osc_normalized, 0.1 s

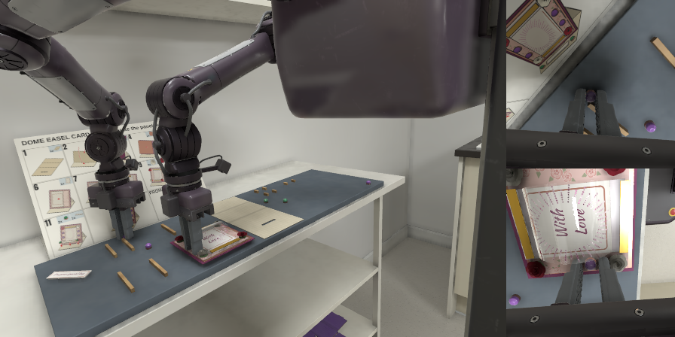R 378 137 940, 0 0 -100, -100 -1 0, 18. L 572 207 932, 0 0 -100, -79 -61 0, 11. Base. Camera -128 386 1221, 75 -62 -24, -65 -75 -8

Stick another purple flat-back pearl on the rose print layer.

[-0.001, -0.004, 0.001, 0.000, 0.000, 0.000, 0.67, 0.001, -0.004, 0.000, 0.000, 0.000, 0.000, 0.84, 0.000, 0.000, 0.000]
